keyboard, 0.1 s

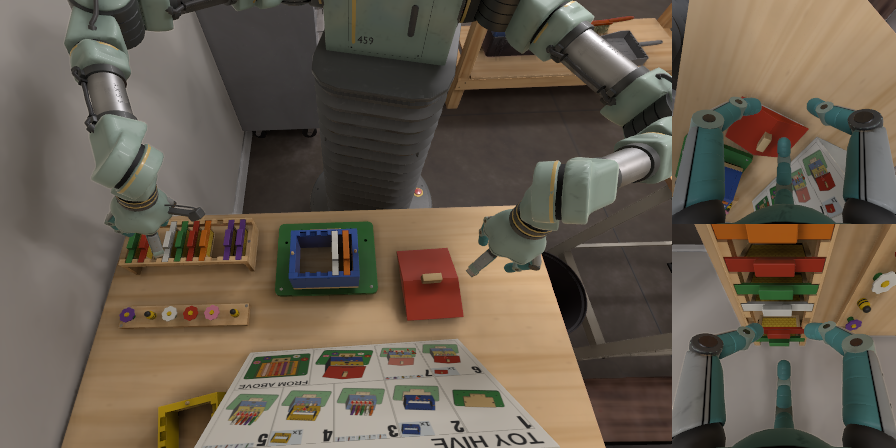R -394 583 285, -38 93 0, -45 -18 -88, 54, tips 0 -35 147, 30 17 147, -30 18 147. L 279 601 230, 0 100 0, 90 0 -44, 59, tips 0 38 146, 33 -19 147, -33 -19 147. Base. Camera 705, -3 89 46, 100 3 0

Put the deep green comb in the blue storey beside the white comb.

R> a18 f4 w2
